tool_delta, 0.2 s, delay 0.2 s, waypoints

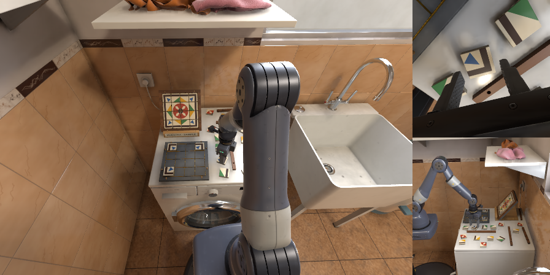R 87 674 477, 0 100 0, 40 0 92, 56. Base. Camera 711, 0 75 66, 100 0 0

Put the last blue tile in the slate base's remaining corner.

R500500500 B500500500
